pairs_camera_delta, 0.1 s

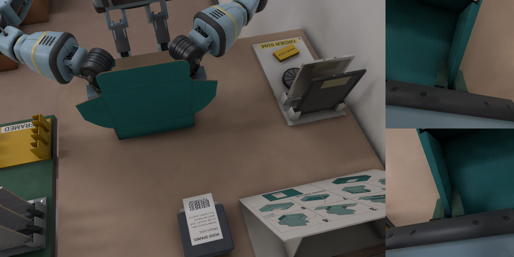R -246 -56 915, 0 50 86, 98 -18 11, 8. L -17 -99 939, 0 50 87, 98 -19 10, 8. Base. Camera 799, 0 -50 -87

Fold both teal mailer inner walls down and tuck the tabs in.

R: position x=+0 y=+2 z=+1 rotation rx=+0.0 ry=+0.4 rz=+0.1 grip=-8 | L: position x=-1 y=+3 z=+2 rotation rx=+0.3 ry=+0.1 rz=-0.3 grip=-8 | base forward=+43 left=-23 turn_left=-1.6
